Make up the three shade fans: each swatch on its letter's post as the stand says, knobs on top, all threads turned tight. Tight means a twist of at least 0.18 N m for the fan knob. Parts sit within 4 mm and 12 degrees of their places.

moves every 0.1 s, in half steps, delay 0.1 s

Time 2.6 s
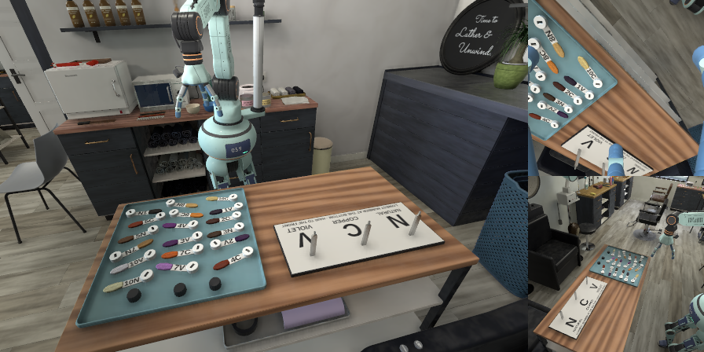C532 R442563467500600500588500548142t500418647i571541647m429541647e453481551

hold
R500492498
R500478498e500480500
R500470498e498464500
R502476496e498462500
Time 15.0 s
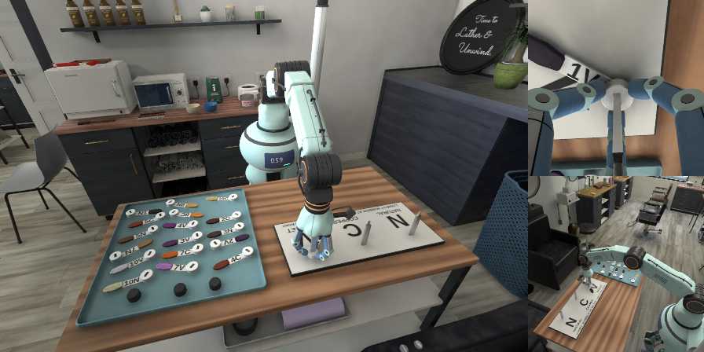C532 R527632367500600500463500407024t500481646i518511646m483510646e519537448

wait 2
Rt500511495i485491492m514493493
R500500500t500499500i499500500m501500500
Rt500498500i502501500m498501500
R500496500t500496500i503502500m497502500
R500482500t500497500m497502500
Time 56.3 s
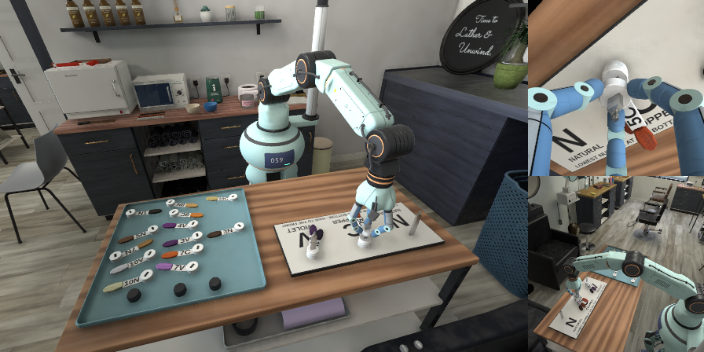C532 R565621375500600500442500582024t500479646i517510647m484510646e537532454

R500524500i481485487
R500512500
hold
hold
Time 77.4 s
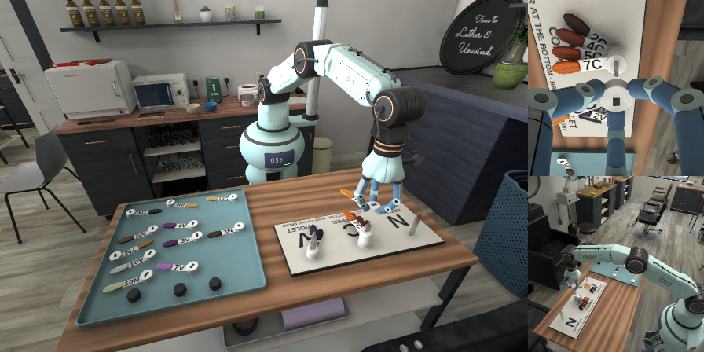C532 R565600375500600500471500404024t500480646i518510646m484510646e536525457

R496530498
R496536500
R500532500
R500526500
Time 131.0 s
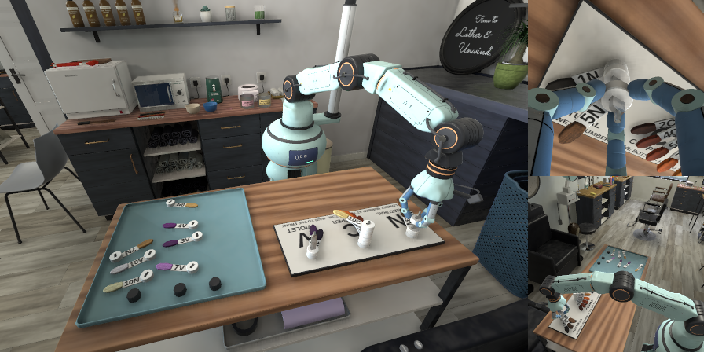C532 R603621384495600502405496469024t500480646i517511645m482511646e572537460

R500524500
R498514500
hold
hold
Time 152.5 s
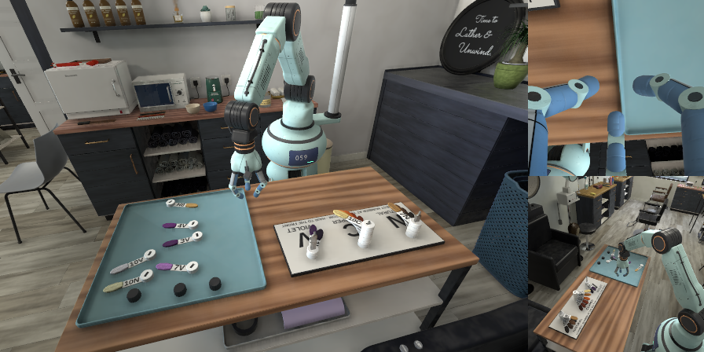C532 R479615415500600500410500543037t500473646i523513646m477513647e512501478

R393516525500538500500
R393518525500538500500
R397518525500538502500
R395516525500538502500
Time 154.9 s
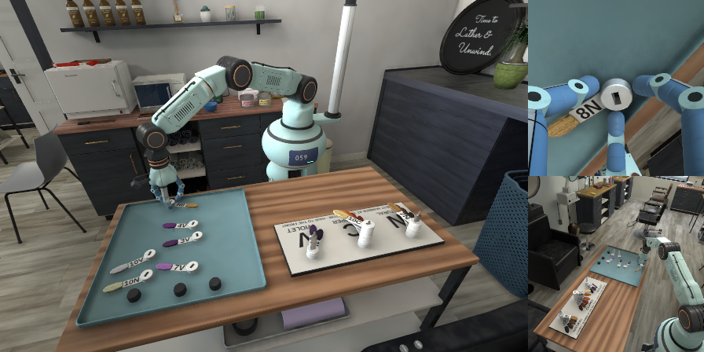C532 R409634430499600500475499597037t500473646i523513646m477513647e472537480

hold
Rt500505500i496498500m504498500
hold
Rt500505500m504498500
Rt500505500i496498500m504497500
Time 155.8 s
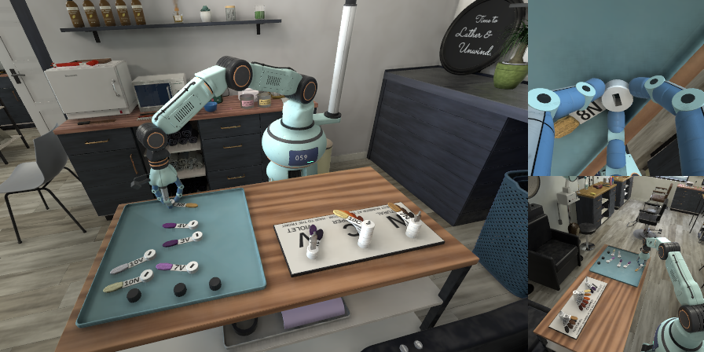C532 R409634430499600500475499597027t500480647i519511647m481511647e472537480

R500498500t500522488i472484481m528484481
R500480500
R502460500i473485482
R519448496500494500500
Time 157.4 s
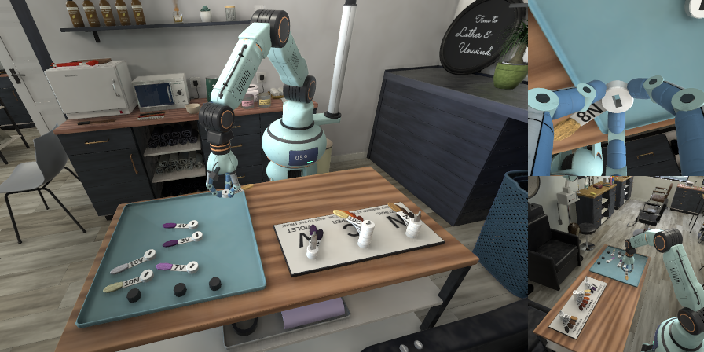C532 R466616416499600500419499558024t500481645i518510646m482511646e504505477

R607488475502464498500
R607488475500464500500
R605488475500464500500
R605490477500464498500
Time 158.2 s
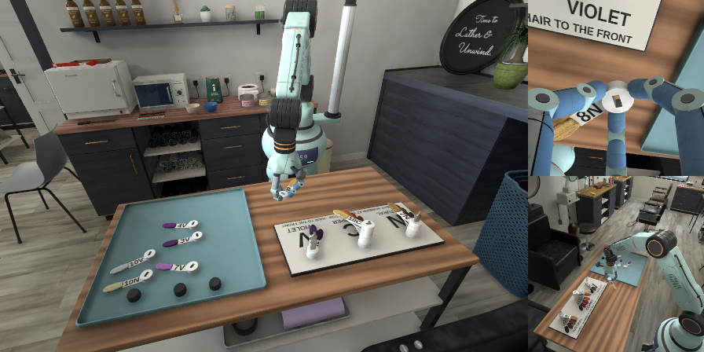C532 R513611405499600500400499506024t500481645i518510646m482511646e527499475

R605488475500464500500
R603488475500464500500
R607488475500462498500
R607490475500462498500
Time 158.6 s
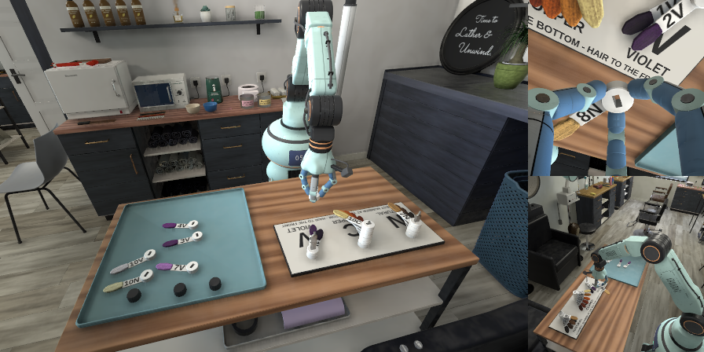C532 R536609399499600500402499478024t500481645i518510646m482511646e537500474

R603490477500464500500
R607488475500464500500
R607488475500464498500
R607490475500462498500
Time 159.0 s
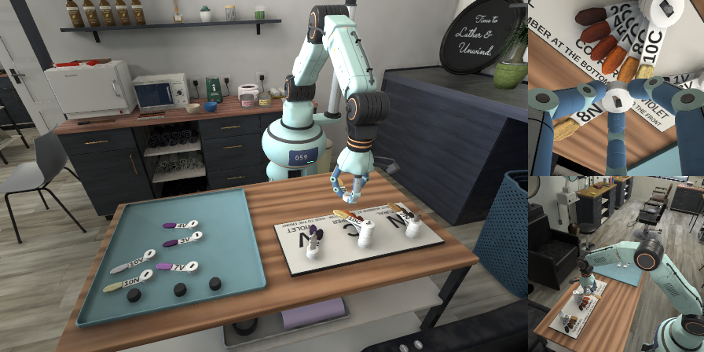C532 R559606394498600500412499453024t500481645i518510646m482511646e547504471

R605490475500462498500
R605488475500464500500
R603488477500464500500
R603490477500464498500
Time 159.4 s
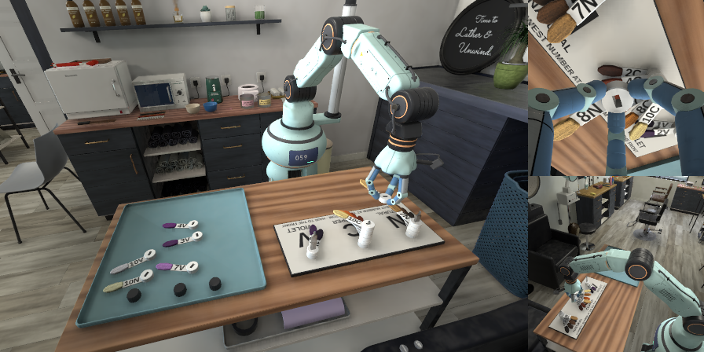C532 R582604388499600500429499430024t500481645i518510646m482511646e558511467

R595492478500468498500
R576492482500474500500
R554494488498482500500
R527498495498490498500
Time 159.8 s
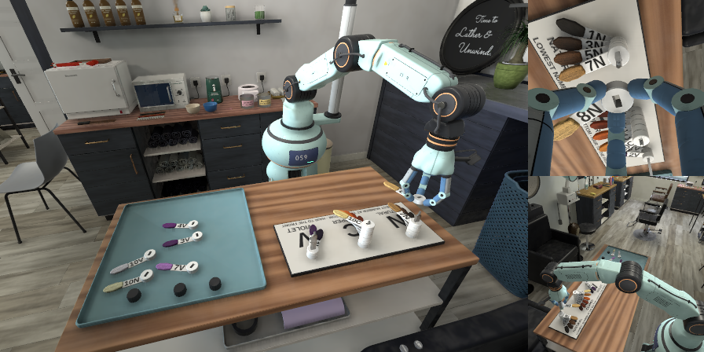C532 R601602384498600500446499416024t500481645i518510646m482511646e568523463

R508500499
Rt500520490i472487482
hold
R500502500
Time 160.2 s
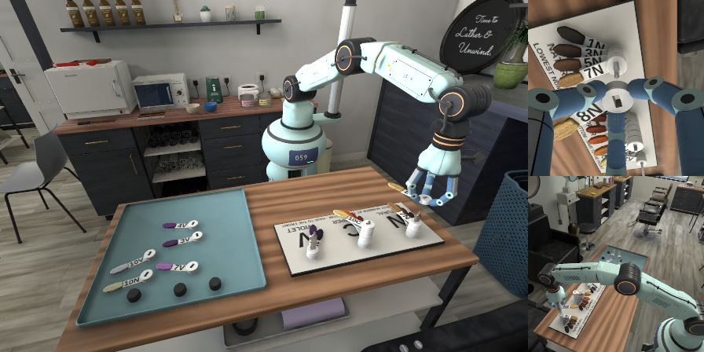C532 R603602384499600500448499414024t500481645i518511646m482511646e570525463

R500512500500502500500
R498524500
R498530500500502500500
R500528500
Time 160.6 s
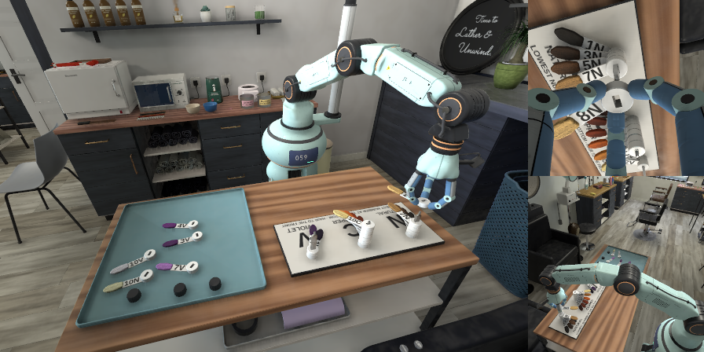C532 R603605384499600500448500415024t500481645i518511646m482511646e570526463

R500522500
R500518500
R500516500
R500514500
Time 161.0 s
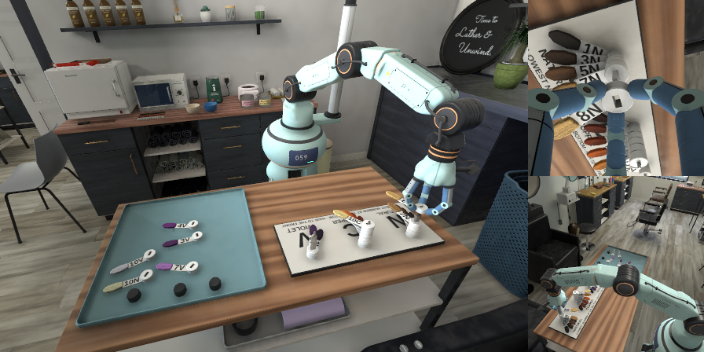C532 R603610383499600500447499415024t500481645i518511646m482511646e570527462

R500512500
R500512500
R500514500
R500518500
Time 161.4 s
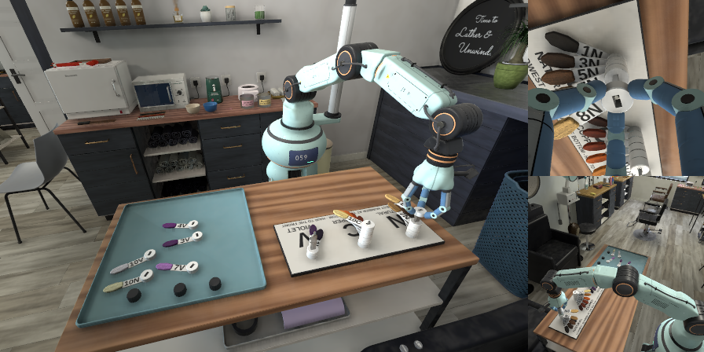C532 R603613384499600500447500415024t500481645i518511646m482511646e570528461

R500526500
R500532500
R498524500
R498514500
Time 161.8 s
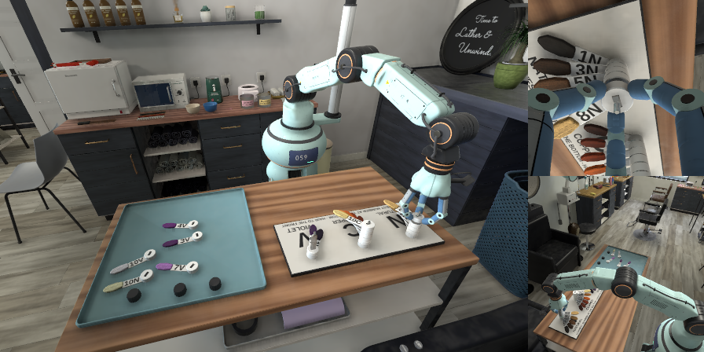C532 R603618384499600500447500415024t500481646i518511646m482510646e571531461

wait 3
Rt500510495i485493492m515492492
R500498500t500501500i499500500m501500500
Rt500498500i502501500m498501500
R498496500t500496500i503502500m497502500
R498480500t500492500i506504500m494503500
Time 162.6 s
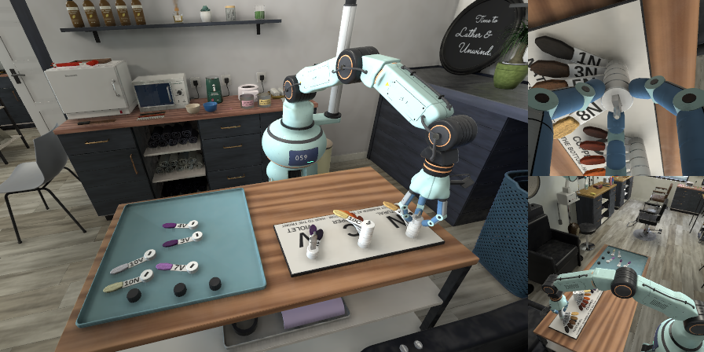C532 R603619384499600500447499415028t500479646i519511646m480511647e571531460

R494460499500498500500t500491500i507504500m494503500
R474442497500488500500i505502500
R448440494500478500500t500497500
R421456489500474500500
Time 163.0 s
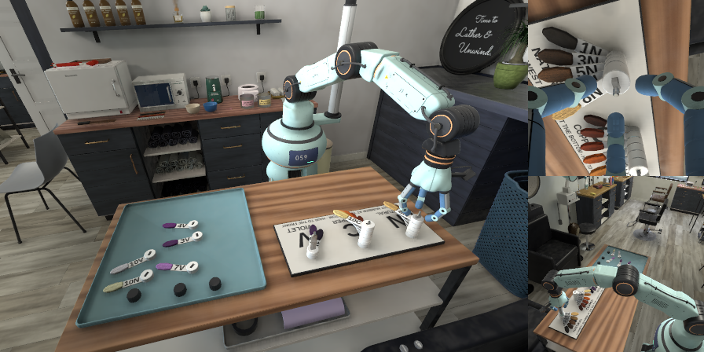C532 R600611383499600500450499413043t500470646i526515646m475514646e569527462

R399478485502470500500
R389492484502468502500
R389498486500468502500
R391498488500470500500
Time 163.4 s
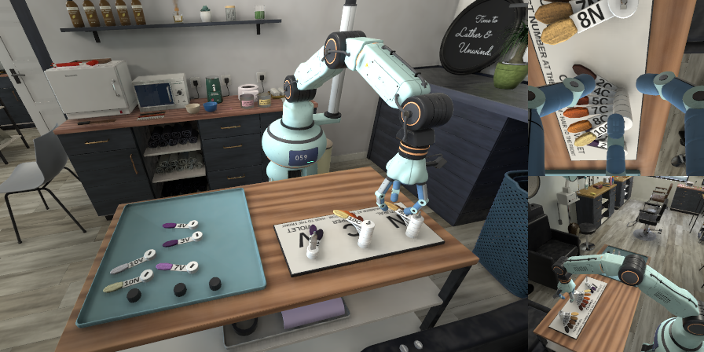C532 R580605381499600500471500404044t500469646i526515646m474515646e559520462

R391500486500470500500
R391500484500468502500
R391500486500468502500
R391500486502468500500
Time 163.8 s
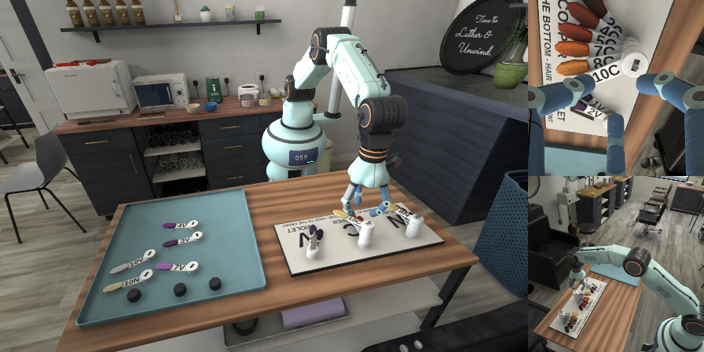C532 R556605378500600500494499400044t500469646i526515646m474515646e547517461

R389498486502468500500
R391500486500470502500
R391500486500470502500
R389504486500468502500
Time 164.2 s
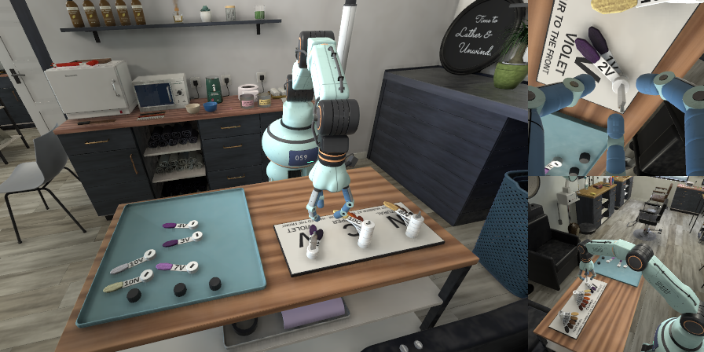C532 R532605375500600500518500402044t500469646i526515646m474515646e536520459

R391510486500468500500
R395530487500468500500
R405548488500468502500
R421566489500470502500
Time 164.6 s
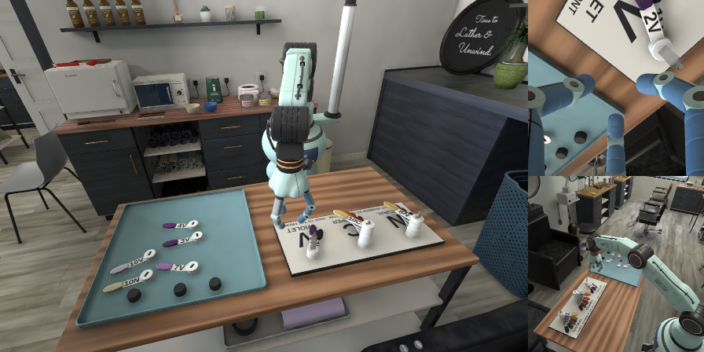C532 R508608373500600500541500409044t500469646i526515646m474515646e524528456

R437572491500472500500
R454564493500478500500
R472548495498484502500
R486526498498492502500
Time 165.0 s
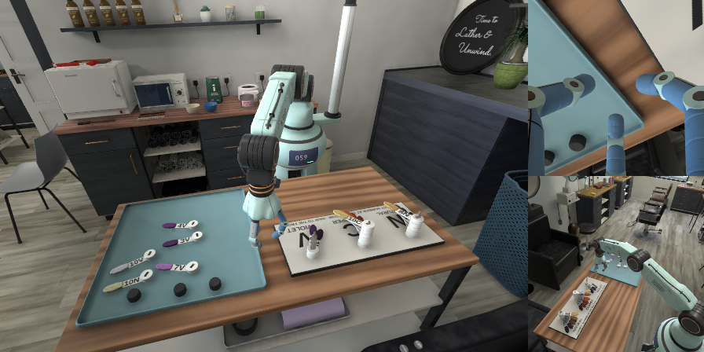C532 R494622371500600501559501419044t500469646i526515646m474515646e516542453

hold
hold
hold
B500499500
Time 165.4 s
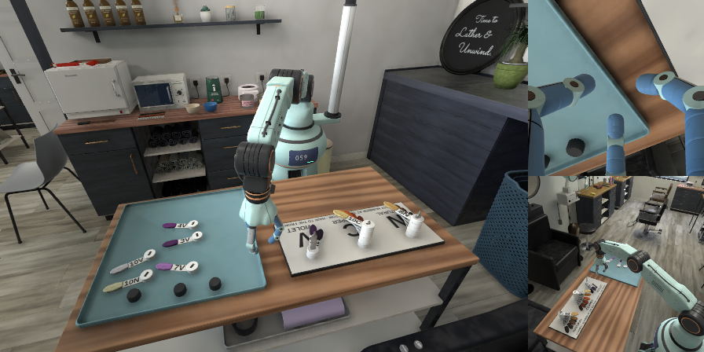C532 R492625371499600500562500421044t500469646i526515646m474515646e515543453

B500496500
B500492500
B500488500
B500484500
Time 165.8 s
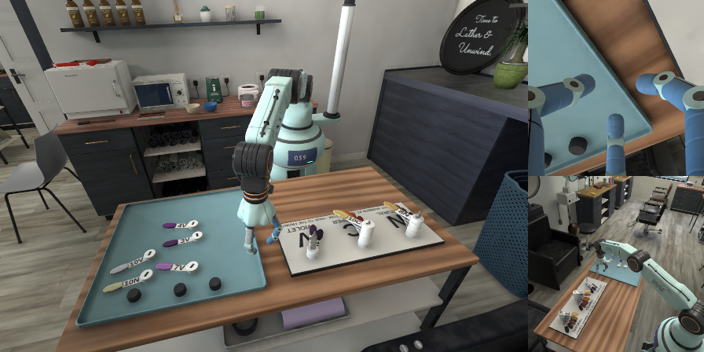C532 R490625371499600500562500421044t500469646i526515646m474515646e514543452

B500480500
B500477500
B500474500
B500471500
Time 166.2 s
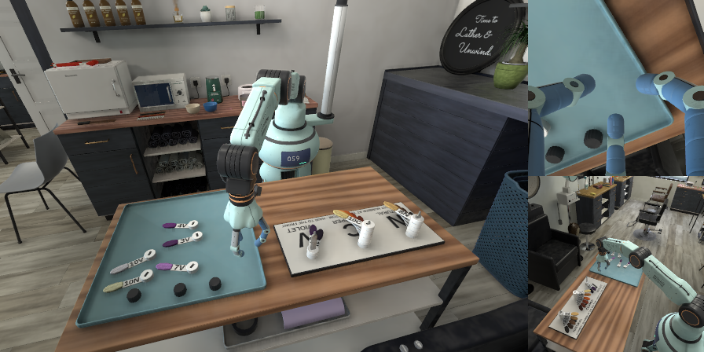C532 R481625369499600500562500421044t500469646i526515646m474515646e505543451

B501468500
B501466500
B500465500
B500464500
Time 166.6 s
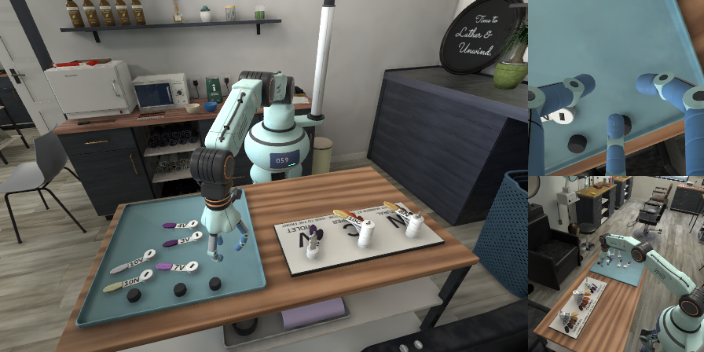C532 R467625365499600500562500421044t500469646i526515646m474515646e492543448

B500463500
B500462500
B500462500
B501462500
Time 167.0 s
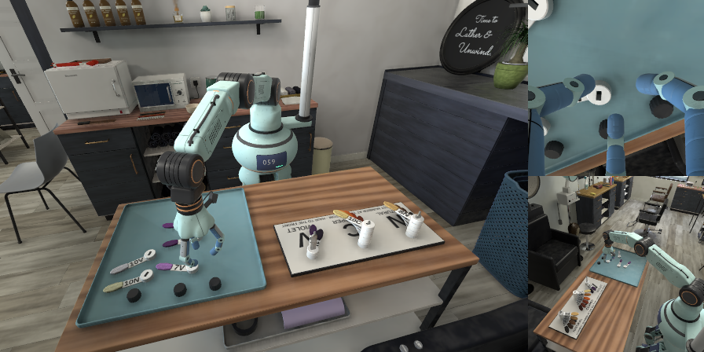C532 R451625362499600500562500421044t500469646i526515646m474515646e477543444

B501463500
B500464501
B500467501
B500468500
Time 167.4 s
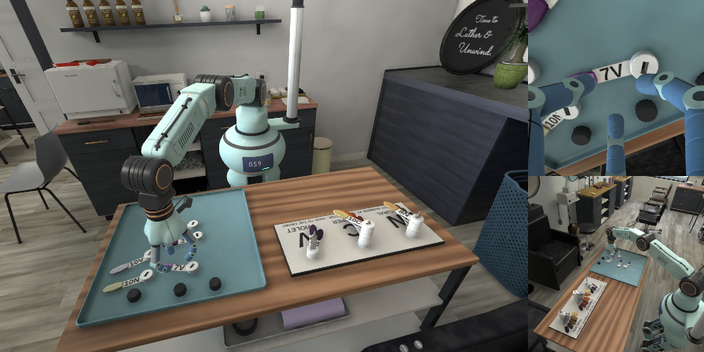C532 R436625358499600500562500421044t500469646i526515646m474515646e461543441

B500471500
B500473500
B500477500
R502500500 B500480500
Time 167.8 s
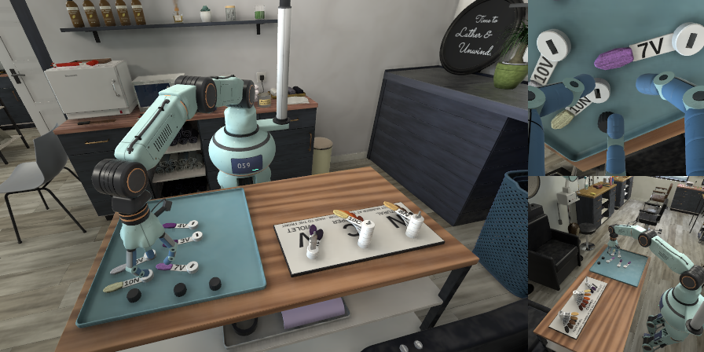C532 R423625356499600500562500421044t500469646i526515646m474515646e448543438

B500484500
B500488500
B500492500
hold
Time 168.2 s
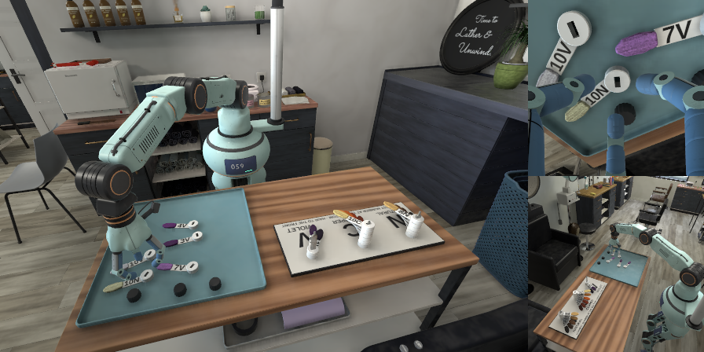C532 R417625354499600500562500421044t500469646i526515646m474515646e441543436

hold
hold
hold
hold
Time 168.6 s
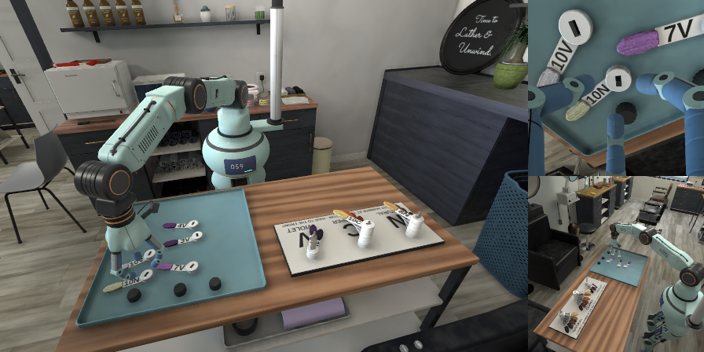C532 R417625354499600500562500421044t500469646i526515646m474515646e440543436

R500504500
R502520500
R504538498
R502538498
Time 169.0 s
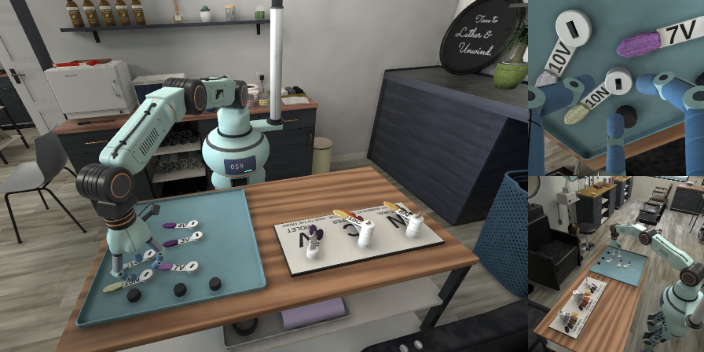C532 R417628354499600500562500421044t500469646i526515646m474515646e440544436

R500528498
R500518500
R500512500
hold
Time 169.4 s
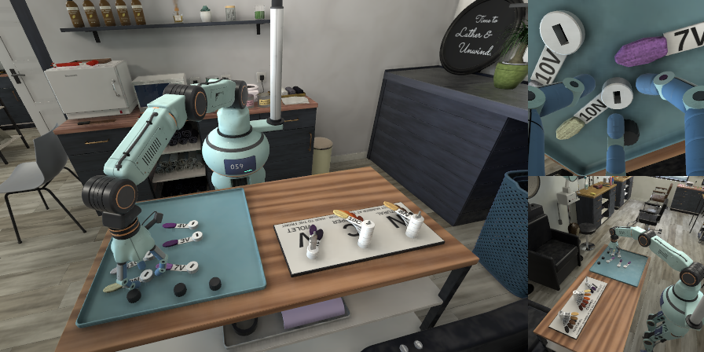C532 R417634354499600500562500421044t500469646i526515646m474515646e440548435

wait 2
Rt500504500i497499500m504498500
hold
Rt500504500m504498500
Rt500504500i497498500m504498500
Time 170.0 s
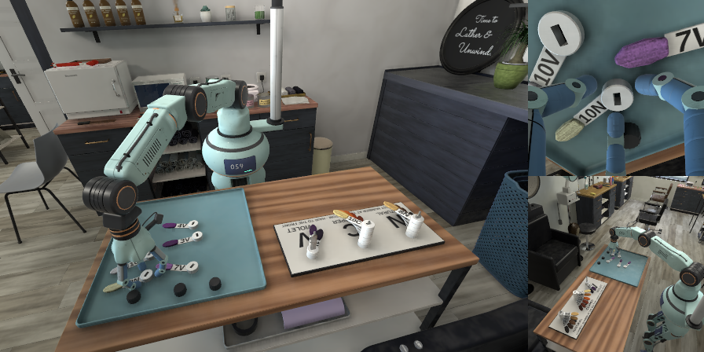C532 R417634354499600500562500421040t500472646i525514646m476514646e440549435

Rt500504500m504498500
Rt500504500i497498500m504498500
Rt500504500i497498500m504498500
Rt500504500m504498500
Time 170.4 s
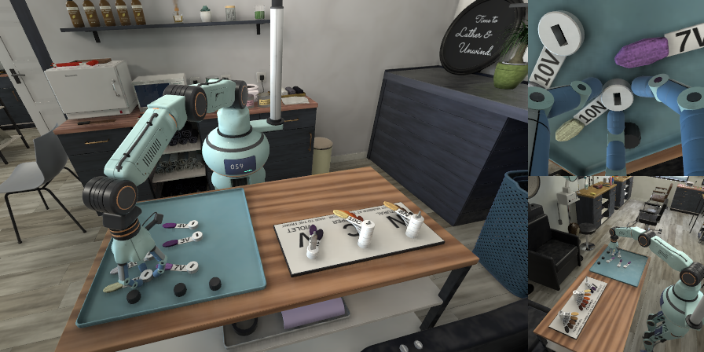C532 R417634354499600500562500421031t500477646i522512646m481511646e440549435

Rt500504500i497498500m504498500
Rt500507497i491495496m510494495
Rt500515492i480489489m520488487
Rt500522488i472484482m528483480
R500490500m527484481
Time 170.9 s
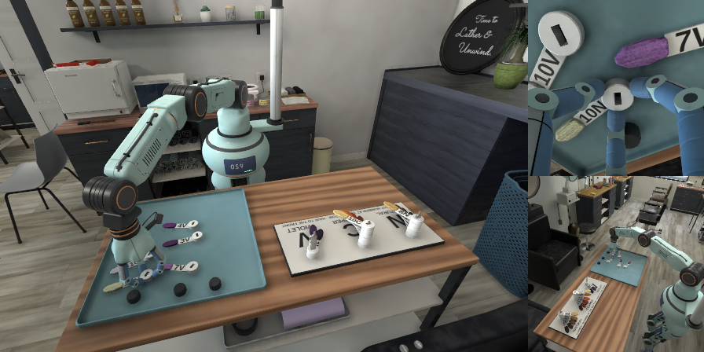C532 R417634354499600500562500421025t500480646i520511646m483510646e440549435

R500470500t500520489
R508454501500502500500
R522446504500506500500
R548450507500512500500
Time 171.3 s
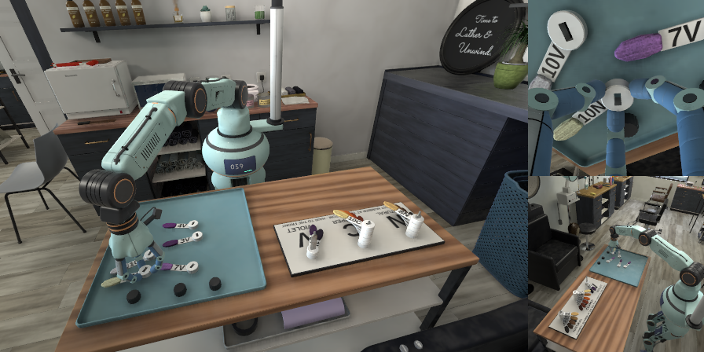C532 R418629354499600500561500421024t500481645i519511645m484509646e441545435

R575458510500520500500
R595468512500524500500
R601476515500526500500
R605478515500526498500
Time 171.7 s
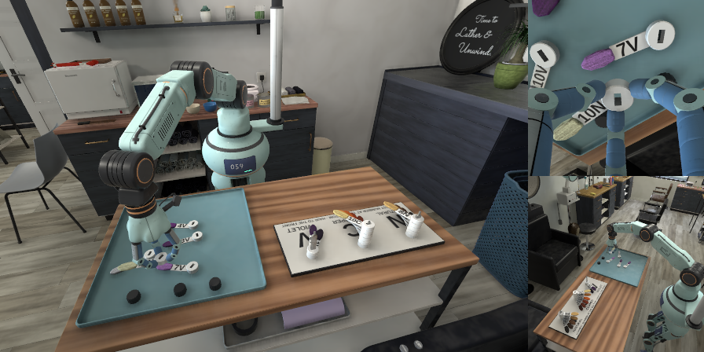C532 R433620356499600499550500414024t500481645i519511645m484509646e449532438

R603480513500524498500
R601480513502524500500
R603480513500526500500
R601480515500526500500i474484483m527486481
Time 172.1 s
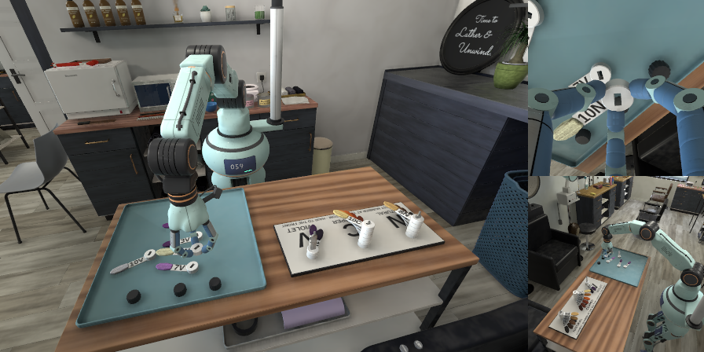C532 R455615359499600500533500405024t500481645i519511645m484509646e460523441

R601480515500526498500
R603480515500526498500
R603480513500526498500
R601482513500524500500
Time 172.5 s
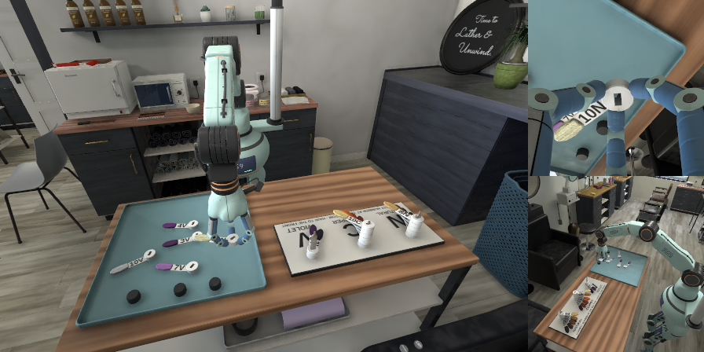C532 R478611361499600500513500401024t500481645i519511645m484510646e471519443

R601482515500524500500
R605480515500526498500
R601480513500526498500
R601480513500526498500
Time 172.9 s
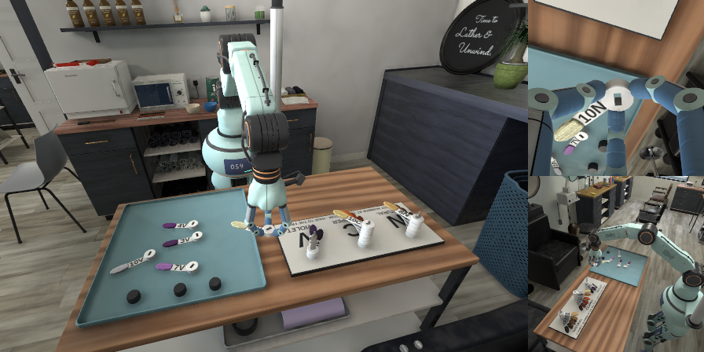C532 R500607364499600500494500400024t500481645i519511645m484510646e482519445

R601480513500524500500
R599482515500524500500
R597482515500524498500
R581486511500520498500
